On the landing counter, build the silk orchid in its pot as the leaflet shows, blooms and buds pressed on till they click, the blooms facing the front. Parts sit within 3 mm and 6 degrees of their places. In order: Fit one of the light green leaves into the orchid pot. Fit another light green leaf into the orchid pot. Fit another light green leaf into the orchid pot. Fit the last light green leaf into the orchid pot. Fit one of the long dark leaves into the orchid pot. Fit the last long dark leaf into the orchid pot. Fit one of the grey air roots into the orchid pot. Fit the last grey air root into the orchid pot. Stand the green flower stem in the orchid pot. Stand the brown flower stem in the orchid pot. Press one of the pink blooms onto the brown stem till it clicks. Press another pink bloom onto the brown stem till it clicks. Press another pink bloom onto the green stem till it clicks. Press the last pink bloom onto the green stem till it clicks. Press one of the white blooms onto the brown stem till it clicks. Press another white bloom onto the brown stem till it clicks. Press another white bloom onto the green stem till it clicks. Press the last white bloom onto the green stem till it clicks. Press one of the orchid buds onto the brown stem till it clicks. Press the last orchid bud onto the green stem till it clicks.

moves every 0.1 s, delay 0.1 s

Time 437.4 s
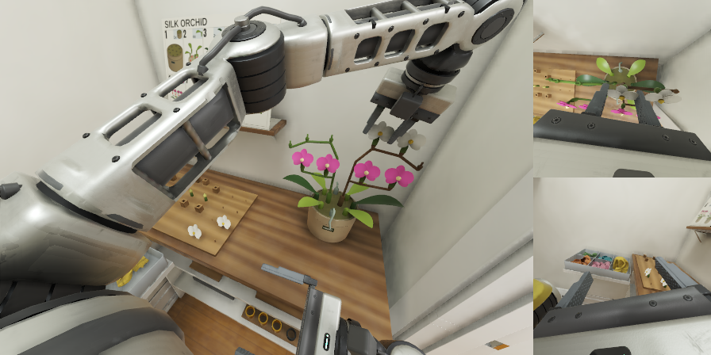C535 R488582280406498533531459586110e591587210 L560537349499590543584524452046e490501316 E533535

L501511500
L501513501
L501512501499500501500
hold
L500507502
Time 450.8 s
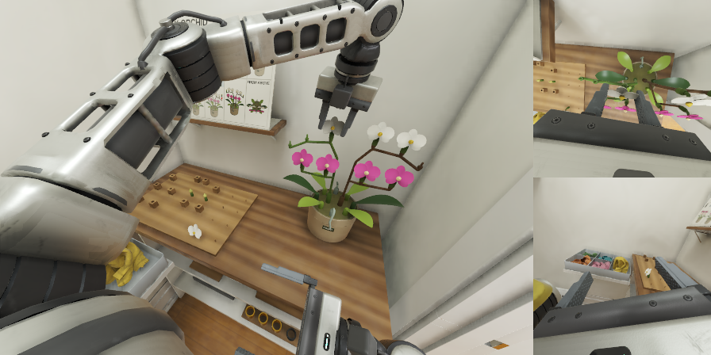C534 R488582280406498533531458586110e591587210 L535537359502594533586516451046e466500327 E533535

hold
hold
L501507501
L502502501
L502500501
L502498500
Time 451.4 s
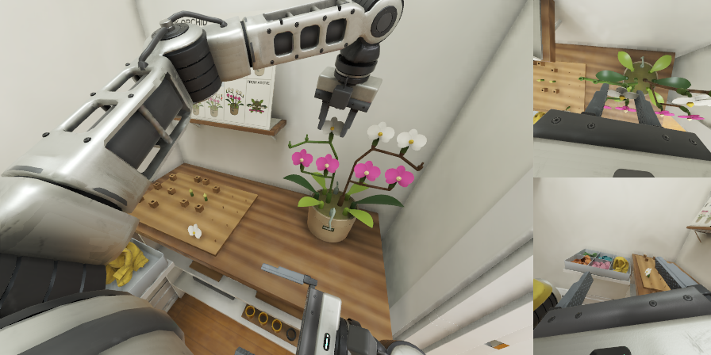C535 R488582280406498533531459586110e591587210 L535537358501595532586516451046e466500326 E533535

L501498500
hold
L500498500
hold
hold
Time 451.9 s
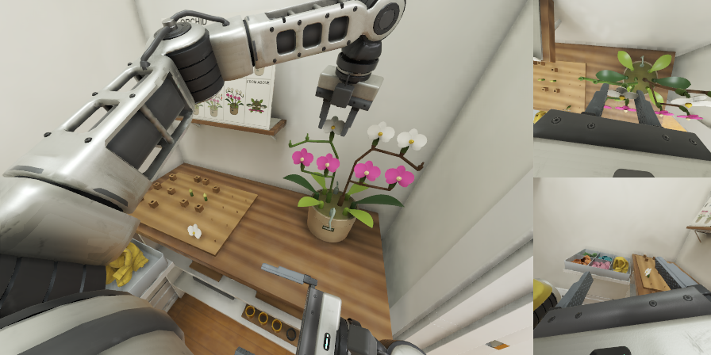C535 R488582279406498533531459586110e591587210 L536536358501595532585516451046e466500326 E533535

hold
L501503500
L501505500
L501505500
L500504500500500499500
L501502501
